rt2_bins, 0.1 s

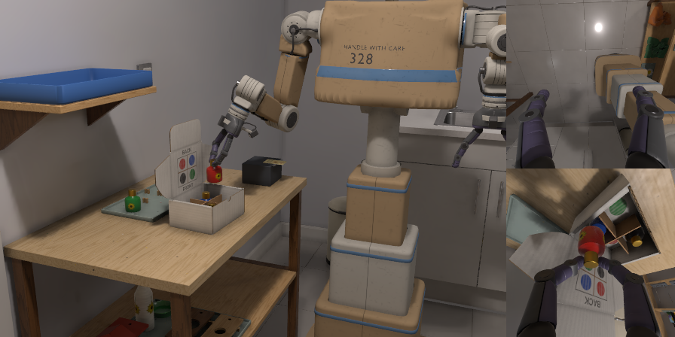R 312 -445 163, 25 -39 -88, 76 65 -7, 16, tips 0 -16 145, 0 17 146. L 279 300 217, 0 0 -100, 0 -100 0, 126, tips 0 75 146, 0 -74 147. Base. Camera 1704 236 574, -89 -36 -27, -37 93 0

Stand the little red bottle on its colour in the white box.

0 145 124 127 127 126 127 252 128 128 128 128 128 128 128 128 128 128 128 128 0 128 128 128 128 128 128 128 128 128
